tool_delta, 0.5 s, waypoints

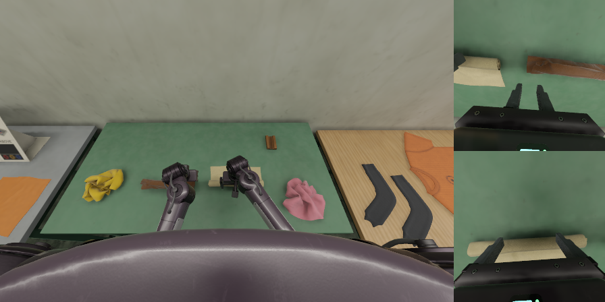R 39 716 271, 0 100 0, -100 0 0, 110. L -178 669 299, 0 93 37, -100 0 -1, 30. Base. Head 0 56. Camera 1643, 0 83 56, 100 0 0

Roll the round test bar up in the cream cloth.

R498500528500500500500 L500500499 E500498
